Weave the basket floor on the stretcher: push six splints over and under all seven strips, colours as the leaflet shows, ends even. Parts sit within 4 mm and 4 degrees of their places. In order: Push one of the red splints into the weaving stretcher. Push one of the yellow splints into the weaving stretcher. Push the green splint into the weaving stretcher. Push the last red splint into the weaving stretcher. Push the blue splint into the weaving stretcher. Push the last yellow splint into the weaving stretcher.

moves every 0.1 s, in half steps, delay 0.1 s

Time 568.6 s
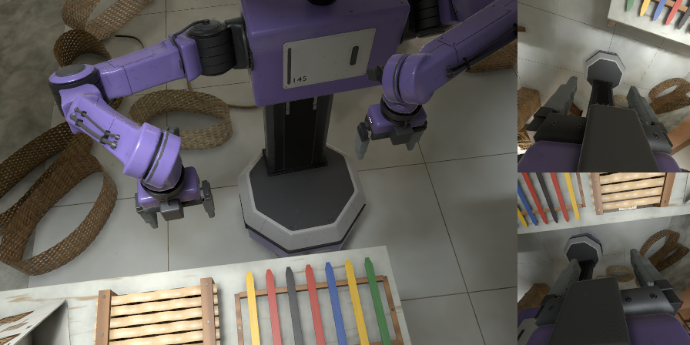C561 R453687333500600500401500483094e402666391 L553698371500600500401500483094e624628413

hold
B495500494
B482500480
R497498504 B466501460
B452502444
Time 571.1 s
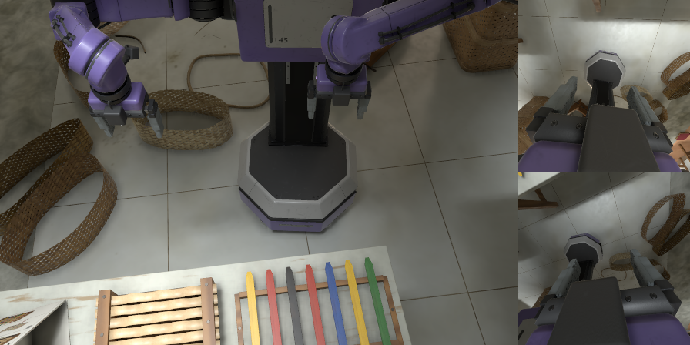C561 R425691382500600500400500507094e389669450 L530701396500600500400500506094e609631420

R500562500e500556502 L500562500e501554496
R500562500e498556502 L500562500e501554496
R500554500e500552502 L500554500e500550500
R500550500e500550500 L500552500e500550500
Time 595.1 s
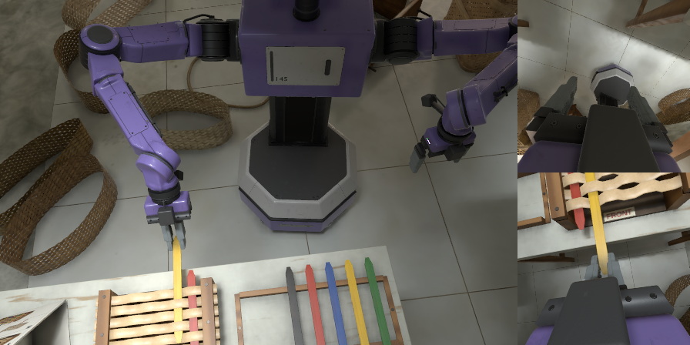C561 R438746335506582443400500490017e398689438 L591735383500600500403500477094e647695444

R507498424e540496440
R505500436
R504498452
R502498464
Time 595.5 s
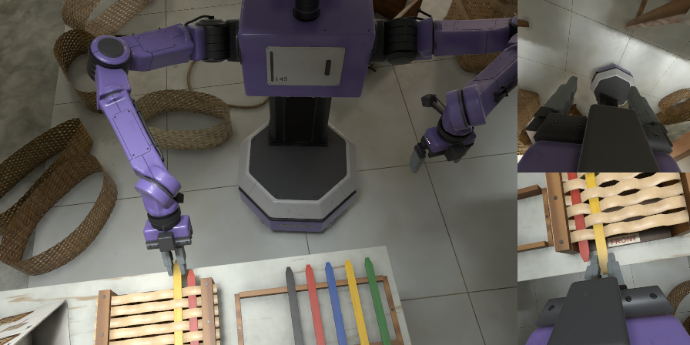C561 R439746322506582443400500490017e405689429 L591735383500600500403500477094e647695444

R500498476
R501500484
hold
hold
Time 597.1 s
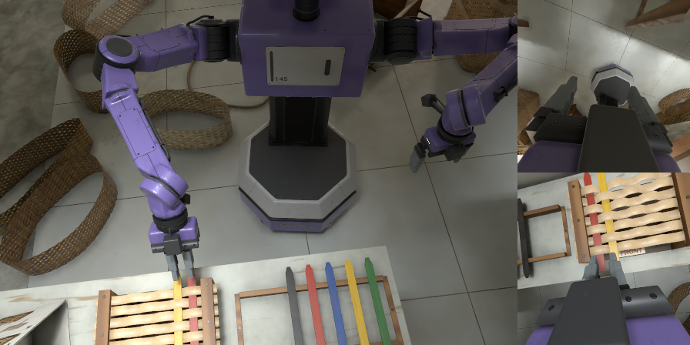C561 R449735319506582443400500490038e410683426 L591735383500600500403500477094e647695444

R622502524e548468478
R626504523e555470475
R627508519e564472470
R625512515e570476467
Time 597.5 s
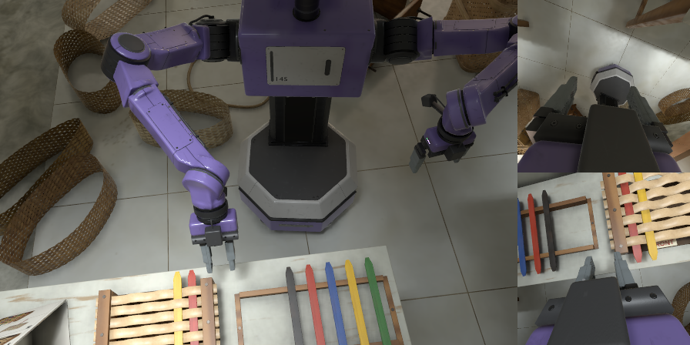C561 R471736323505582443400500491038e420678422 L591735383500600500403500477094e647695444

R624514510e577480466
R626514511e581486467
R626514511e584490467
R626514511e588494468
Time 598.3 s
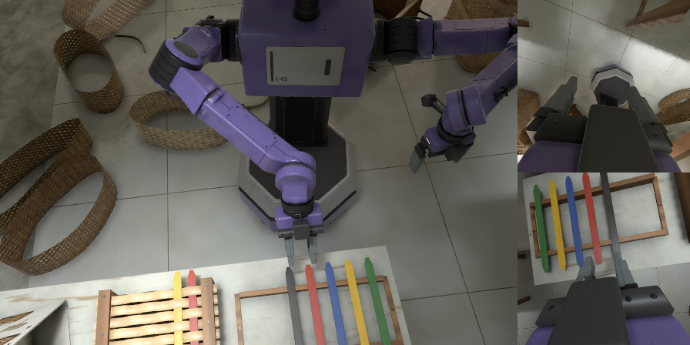C561 R515741327505582443400500491038e451675412 L591735383500600500403500477094e647695444

R624514508e600522484
R624514510e601528488
R616512509e596532494
R606512509e588536496
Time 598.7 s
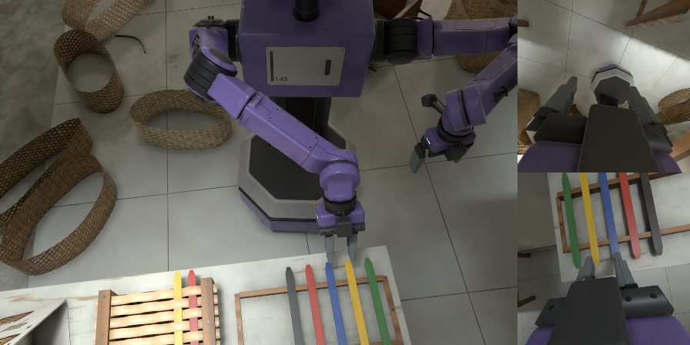C561 R537744329505582443400500491038e469680409 L591735383500600500403500477094e647695444

R580508505e569530501
R554506505
R526502500
hold
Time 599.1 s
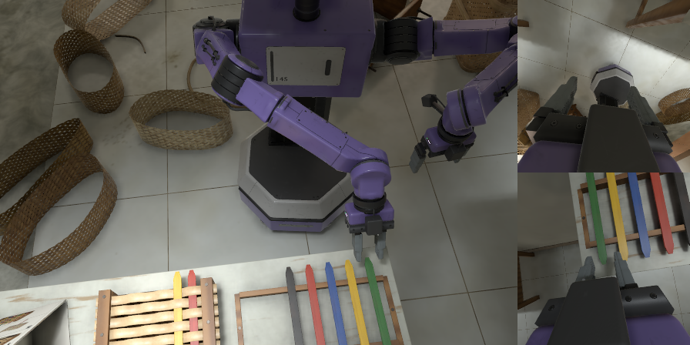C561 R548745330505582443400500490038e479684410 L591735383500600500403500477094e647695444

hold
hold
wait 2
R499506496
R499516492
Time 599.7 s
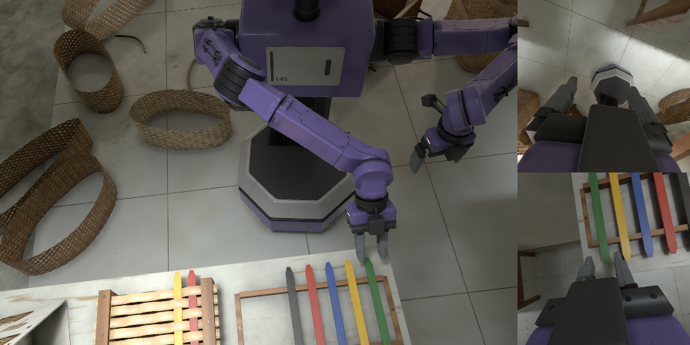C561 R549745329506582443400500490038e479685410 L591735383500600500403500477094e647695444

R499532484
R499544480
R499542480
R499532484
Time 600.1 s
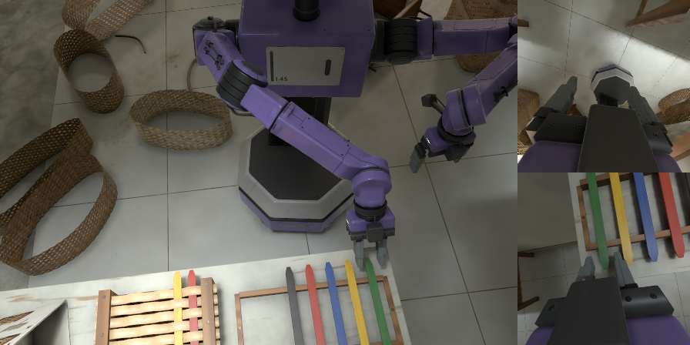C561 R549752326506582443400500490038e481689408 L591735383500600500403500477094e647695444

R499516492
hold
hold
R500500500
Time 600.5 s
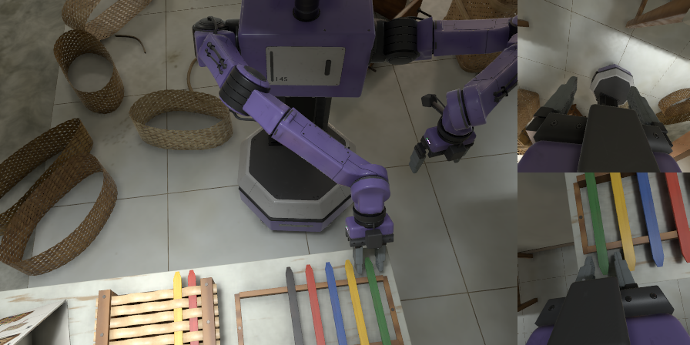C561 R548754325506582443400500490038e481691408 L591735383500600500403500477094e647695444

hold
R500500500500500500462
hold
hold
hold
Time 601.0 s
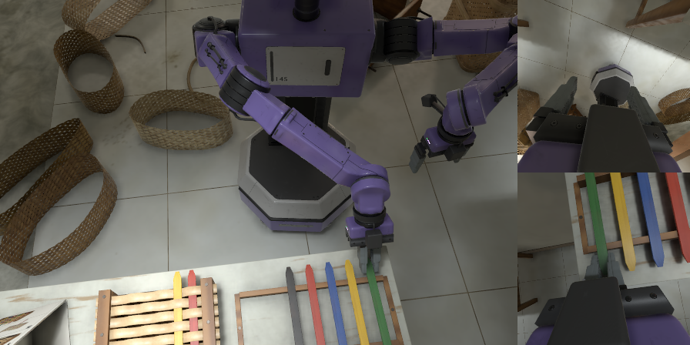C561 R548754325506582443400500490017e481691408 L591735383500600500403500477094e647695444

R500498500
R500488502
R497472506
R491444515e481468507
R482422525e468450511
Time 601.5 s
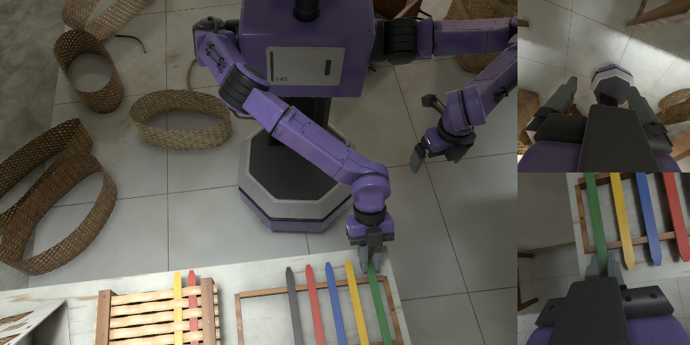C561 R548750326506582443400500490017e480688408 L591735383500600500403500477094e647695444

R456420535e441434515
R428436541e419426521
R399464544e397430523
R383484545e388438528
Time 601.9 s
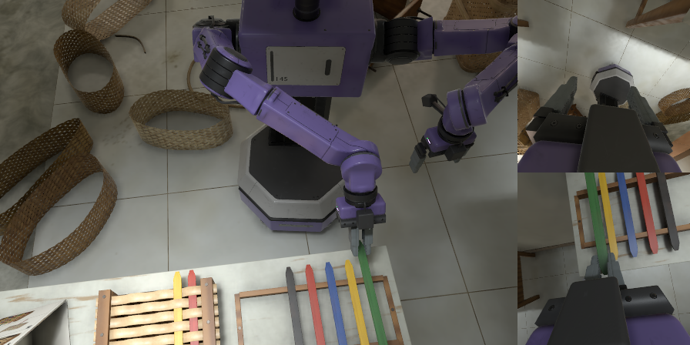C561 R538738333506581442400500490017e467676412 L591735383500600500403500477094e647695444

R375496546e383450531
R372500548e384458538
R372502548e387468544
R372502548e389476548
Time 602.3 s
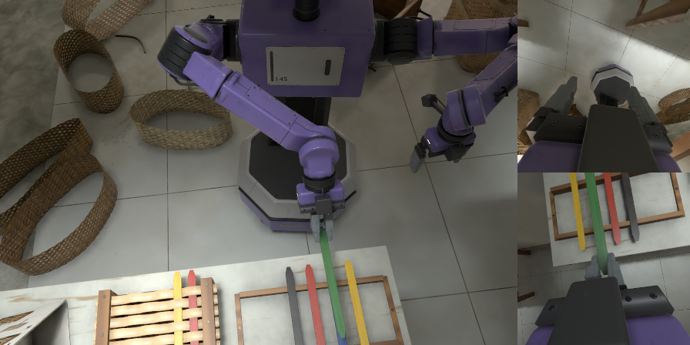C561 R516737340506581442401500490017e447668418 L591735383500600500403500477094e647695444

R372502548e388486552
R372502548e387496558
R370502547e388506563
R370502547e389516569
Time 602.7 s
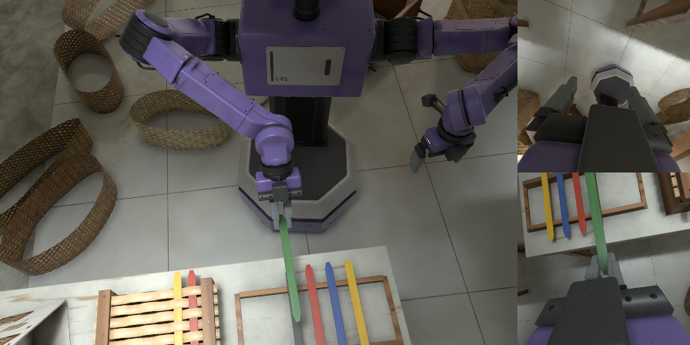C561 R494737349506581442401501490017e427666428 L591735383500600500403500477094e647695444

R370502547502502502500e390524575
R372502548e394536580
R372502548e395550586
R373502546e398566591
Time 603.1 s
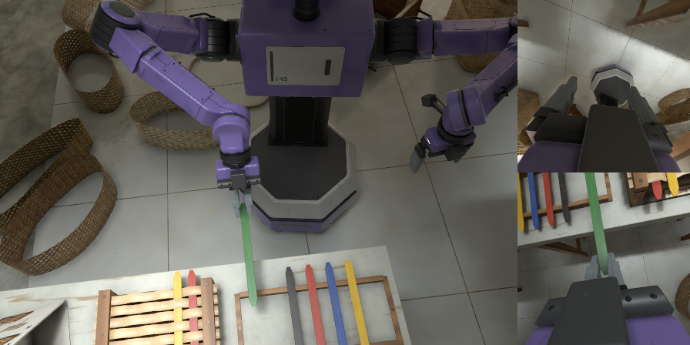C561 R472737357506582442400500490017e407672442 L591735383500600500403500477094e647695444

R373502546e401586595
R375502546e406620590
R374502548e414652589
R374504548e433668586
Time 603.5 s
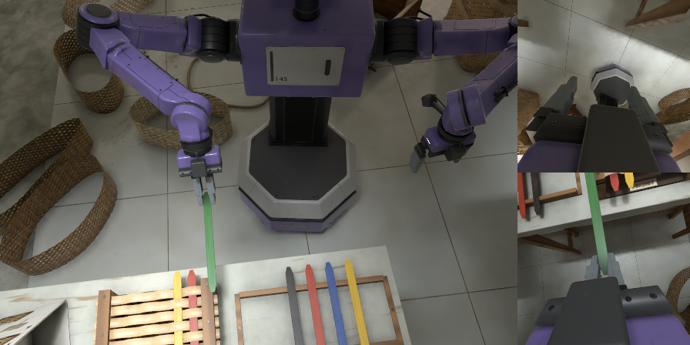C561 R450737365506582442400500490017e390692458 L591735383500600500403500477094e647695444

R377506544
R386510540
R411524524
R438540506e501560533
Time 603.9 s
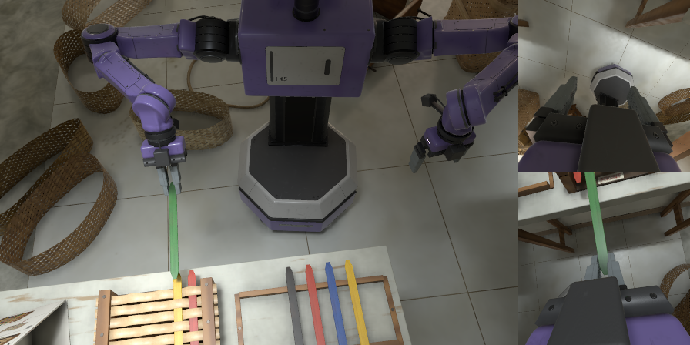C561 R431739372506581442400500490017e385717471 L591735383500600500403500477094e647695444

R467546492e502520512
R486542488
R497524491
hold
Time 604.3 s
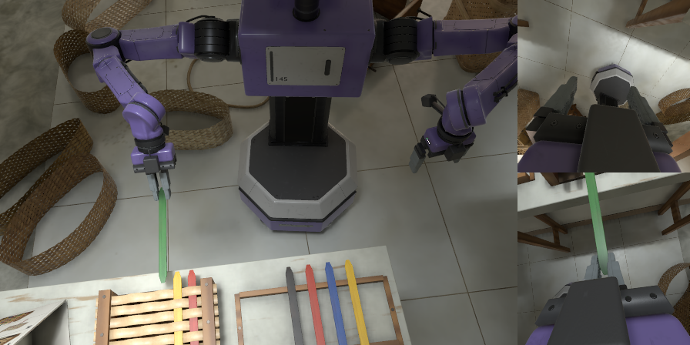C561 R427746370505582443400500491017e385720473 L591735383500600500403500477094e647695444

R500502498
hold
hold
R501502494
R502502486
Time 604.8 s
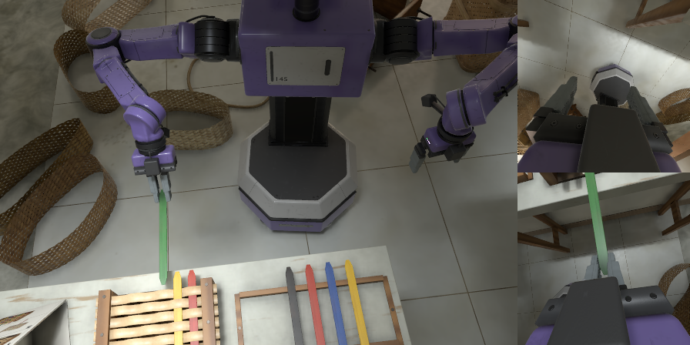C561 R427746370505582443400500491017e385719473 L591735383500600500403500477094e647695444

R503502480
R504500476
R504496476
R502492478
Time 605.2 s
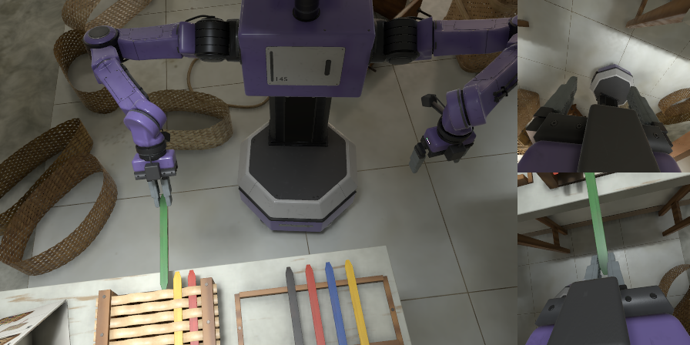C561 R427746366505582443400500491017e385715469 L591735383500600500403500477094e647695444

R501492480
R502494478
R502498474
R503500468
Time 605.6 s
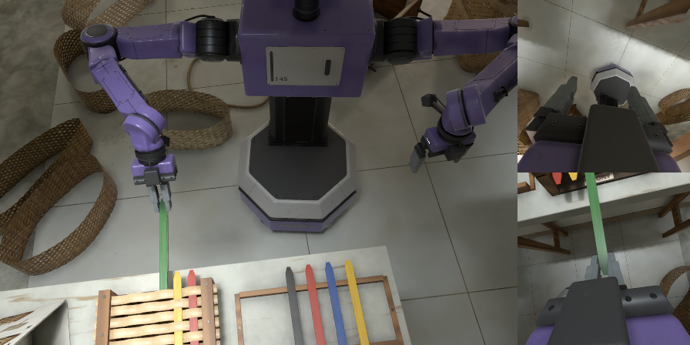C561 R428745362505582443400500491017e385710466 L591735383500600500403500477094e647695444

R504500462
R504500454
R505500444
R507502436
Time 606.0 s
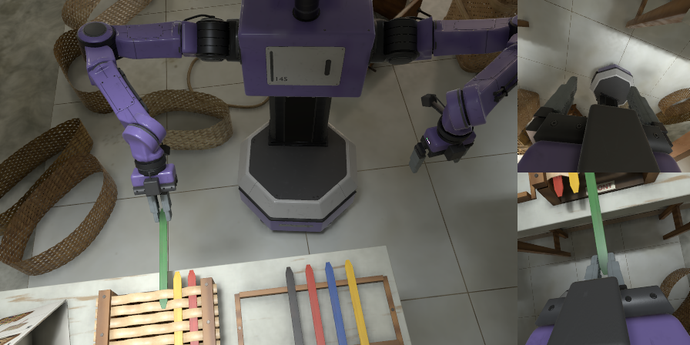C561 R428745354505582443400500491017e387703460 L591735383500600500403500477094e647695444

R507502424
R508500416498500500500
R507498410
R507498408
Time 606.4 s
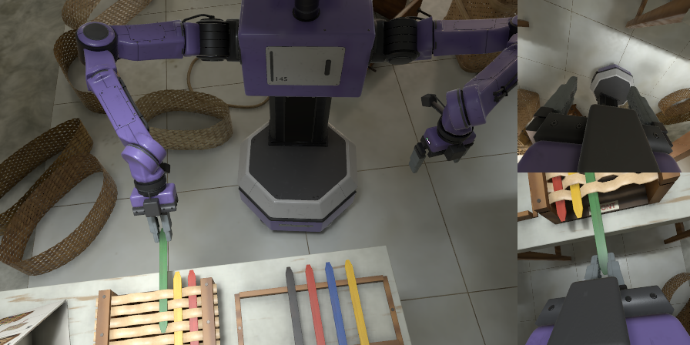C561 R430746340505582443400500491017e392694447 L591735383500600500403500477094e647695444

R507498408
R506498412e542490428
R507500424
R505500436
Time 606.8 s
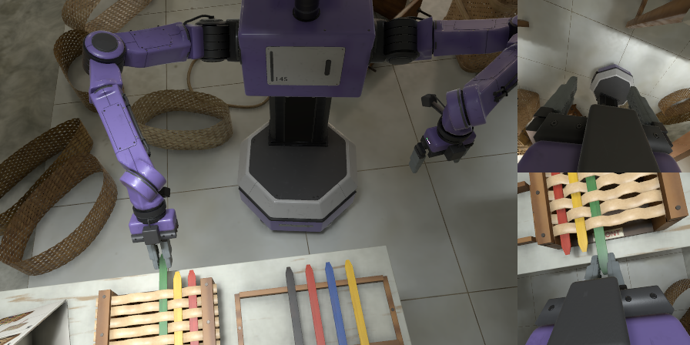C561 R431746325505582443400500491017e400690434 L591735383500600500403500477094e647695444

R504498452
R504500464
R502498476
R501500484
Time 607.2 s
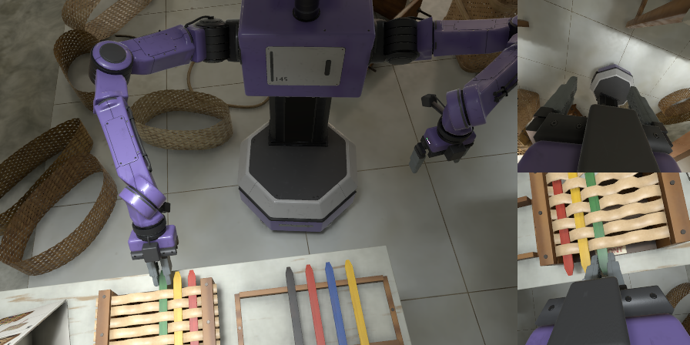C561 R432746317505582443400500491017e404690428 L591735383500600500403500477094e647695444

hold
hold
hold
R500498500500500500510
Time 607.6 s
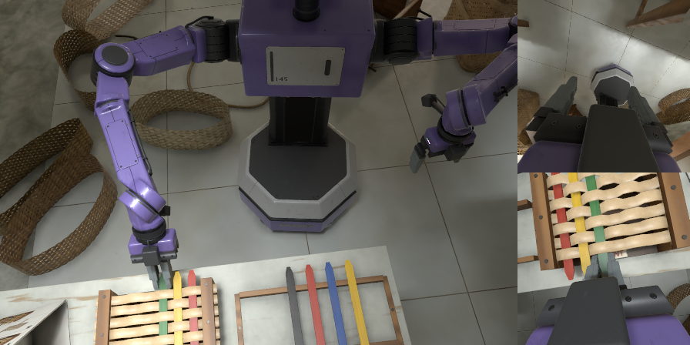C561 R432746316505582443400500491017e405691428 L591735383500600500403500477094e647695444

R500498500500500500503
R500496500
R500486500
R502472500
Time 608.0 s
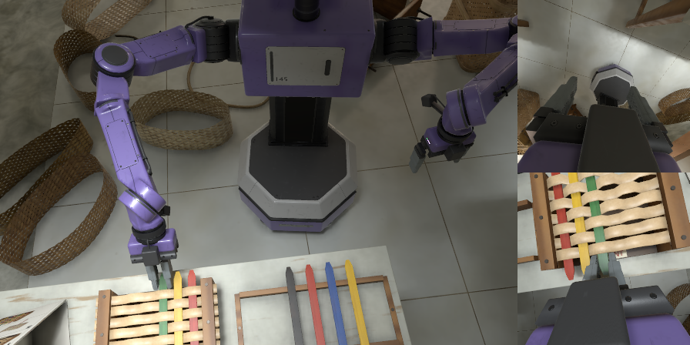C561 R432745316505582443400500491020e405690428 L591735383500600500403500477094e647695444

R508452501
R520440503
R549450508e512478500
R579470513500500500518
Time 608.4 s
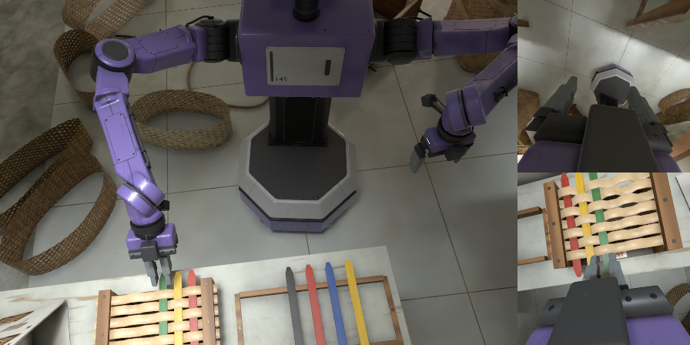C561 R435736317505582443400500491020e407687428 L591735383500600500403500477094e647695444

R608490520
R622498522
R630502524e546466479
R632504524e551470474
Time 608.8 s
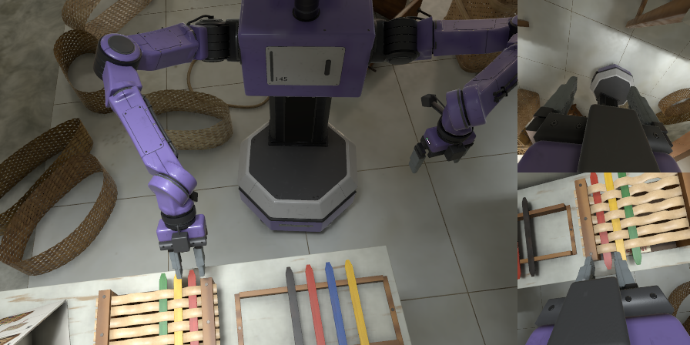C561 R455735321505582443400500491038e413681426 L591735383500600500403500477094e647695444

R634508520e558474469
R633514518
R634522514
R632524512500498500500
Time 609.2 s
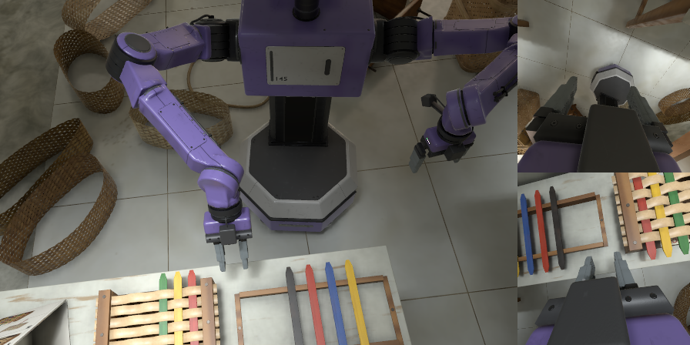C561 R478737324505582443400500491038e424676420 L591735383500600500403500477094e647695444

R630526509e585494461
R628528509e587502464
R622528508e587506466
R614522507e583506473
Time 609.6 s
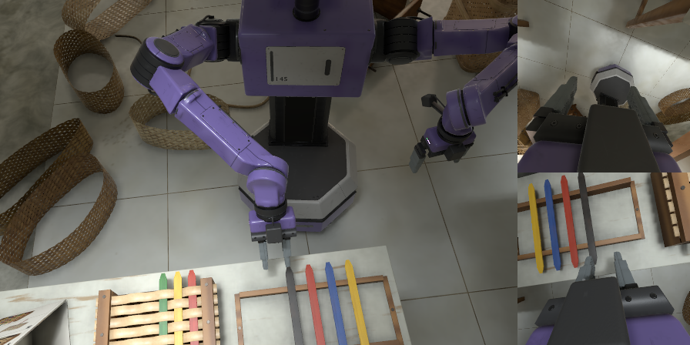C561 R501742325505582443400499490038e440675414 L591735383500600500403500477094e647695444

R588518506
R560512506
R530506503
hold
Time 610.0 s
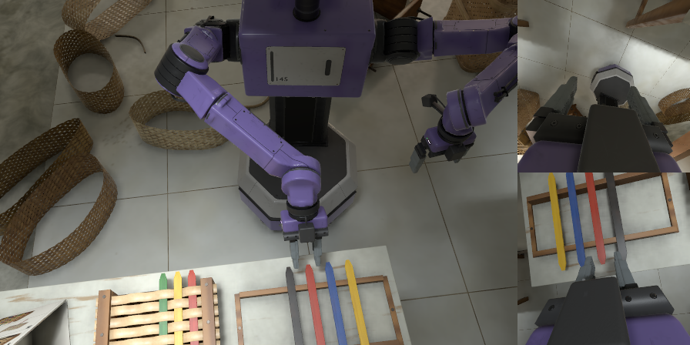C561 R514745326505582443400500490038e450676411 L591735383500600500403500477094e647695444

hold
hold
R500504498
R499510494
R500520490
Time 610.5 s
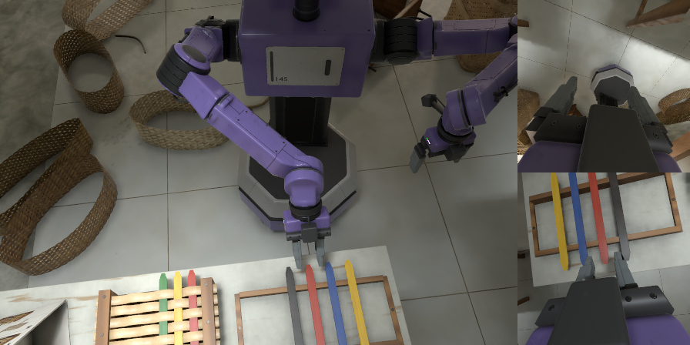C561 R514745326505582443400500490038e450677411 L591735383500600500403500477094e647695444

R501530484
R501536482
R501536480
R500530486
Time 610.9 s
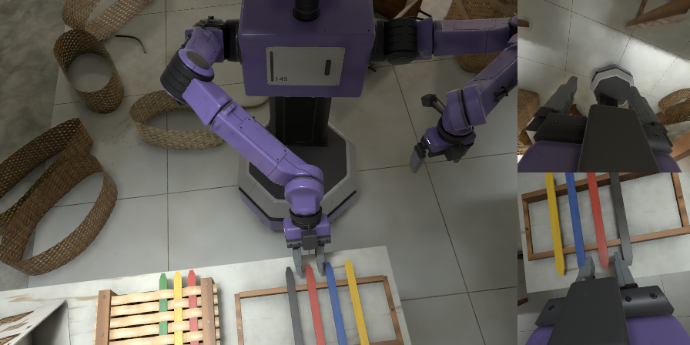C561 R514751323505582443400500490038e452680408 L591735383500600500403500477094e647695444

R502520490
hold
hold
hold
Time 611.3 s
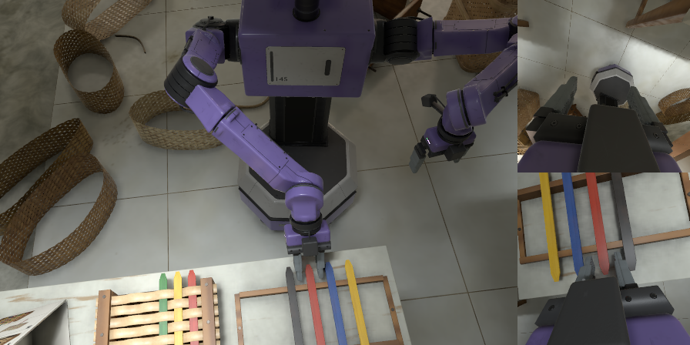C561 R514754322505582443400500490038e453681408 L591735383500600500403500477094e647695444

R500500500500500500462
hold
hold
hold
R498498500
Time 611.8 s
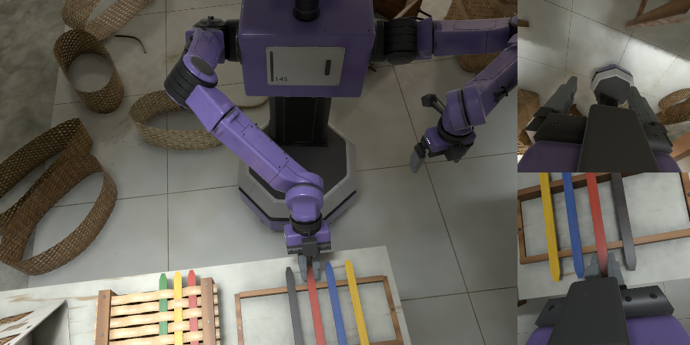C561 R514754322505582443400500490017e453682408 L591735383500600500403500477094e647695444

R498486502
R497472506e489490506
R493444515e479476515
R484424526e467464525
R461422538e449454536
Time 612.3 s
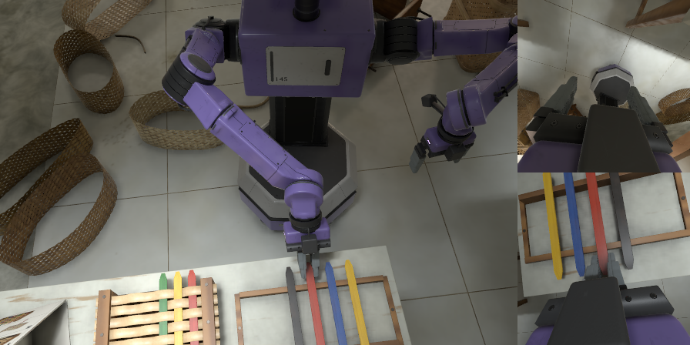C561 R514750323505582443400500490017e452680409 L591735383500600500403500477094e647695444

R433436548e427456547
R408464556e408464552
R391484559e397474558
R383498560e393486561
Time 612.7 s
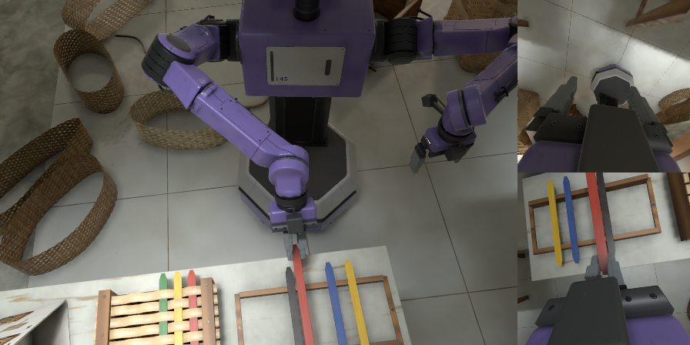C561 R502738331506581442401500490017e436671418 L591735383500600500403500477094e647695444

R381502559e392496567
R381504559e393506571
R381504559e396516576
R378502561e397526582
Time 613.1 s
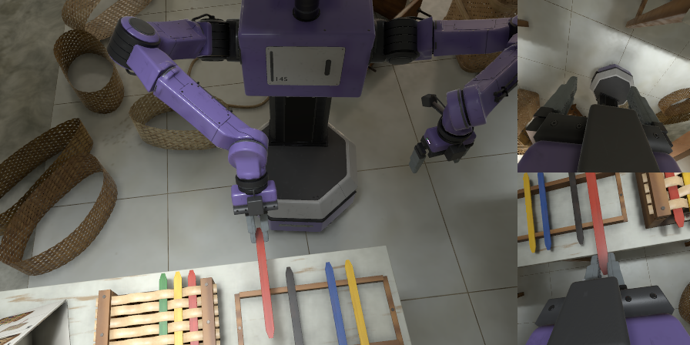C561 R481738342506581442401500490017e417671431 L591735383500600500403500477094e647695444

R378502561e400538589
R380502561e403552593
R381504559e409568596
R381502559e415584597
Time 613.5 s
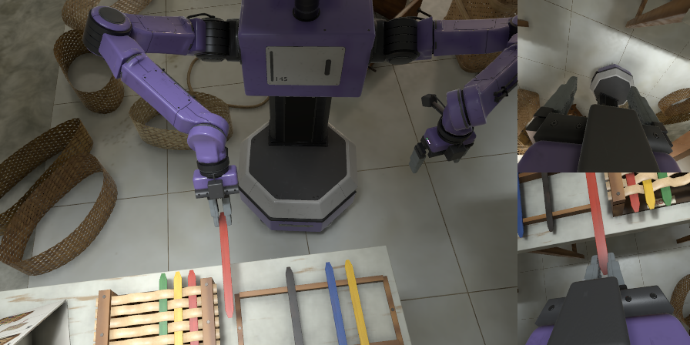C561 R463738351506581442401500490017e403677443 L591735383500600500403500477094e647695444

R381504559e421612596
R385504560502500500500e430642592
R385506560e447660588
R385504558
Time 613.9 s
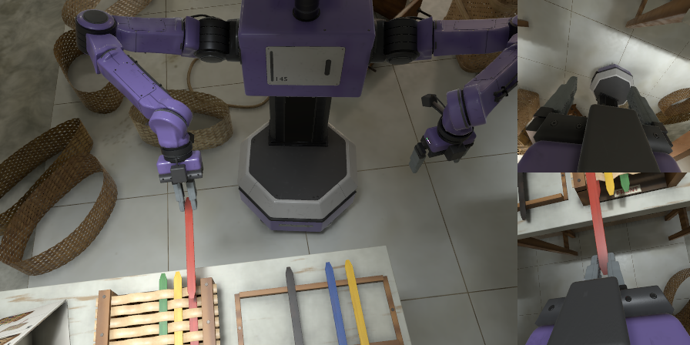C561 R440738362507581442401501489017e386703463 L591735383500600500403500477094e647695444

R388508554
R409518538
R434532517
R462538498
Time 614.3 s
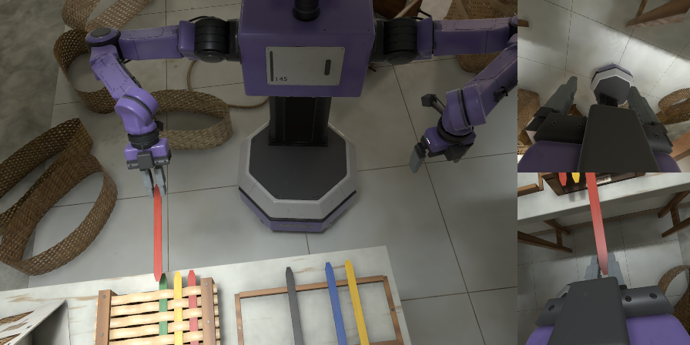C561 R422739371507581442401501489017e385723474 L591735383500600500403500477094e647695444

R484536489
R495524491
hold
hold
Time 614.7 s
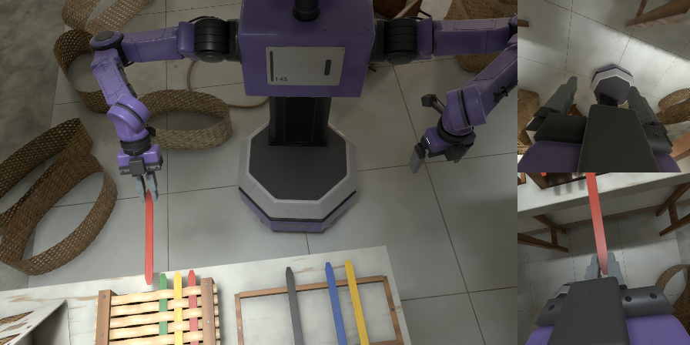C561 R419745369506582443401500490017e385724475 L591735383500600500403500477094e647695444

R500500500
hold
R500500498
R501500492
R502500486
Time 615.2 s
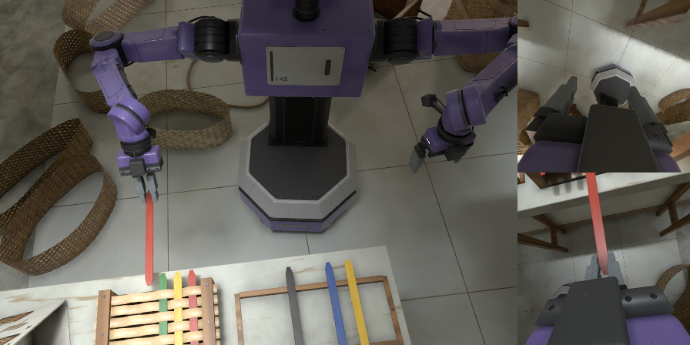C561 R419745369506582443401500490017e385724475 L591735383500600500403500477094e647695444

R501500480
R502500476
R502504476
R504506478
